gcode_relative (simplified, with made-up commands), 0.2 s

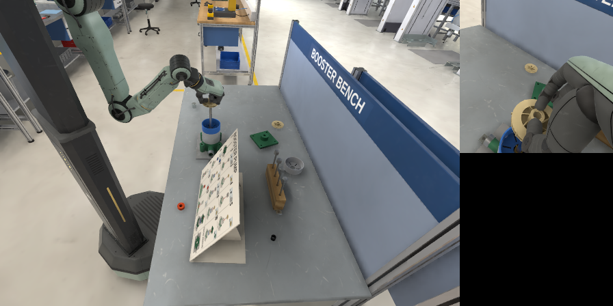R 388 -260 271, 20 26 -95, 85 -53 4, 7, tips 23 37 128, 24 72 131, 8 55 75, -14 52 67. Base. Camera -272 -892 808, 58 44 -68, 64 -77 4

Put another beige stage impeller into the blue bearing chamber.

G91 G1 X1.6 Y-0.5 Z-8.6 A-0.3 B-0.4 C0.0 S0.0
